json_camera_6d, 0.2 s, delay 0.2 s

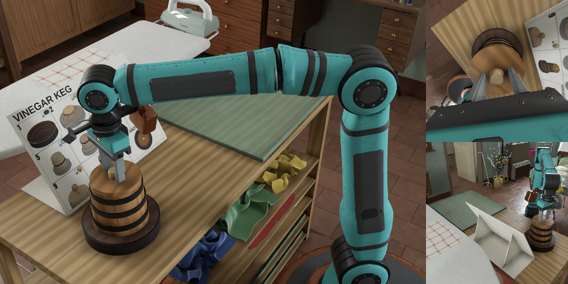R -236 68 1160, 0 80 60, -67 -45 60, 48. Camera 938, 0 -80 -60
{"arm": {"position": [-0.236, 0.068, 1.160], "rotation": [-0.745, 0.400, -0.533, -0.667, -0.446, 0.597], "gripper": 0.048}}

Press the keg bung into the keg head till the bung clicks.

{"arm": {"position": [-0.223, 0.021, 1.124], "rotation": [-0.745, 0.399, -0.534, -0.667, -0.446, 0.597], "gripper": 0.048}}
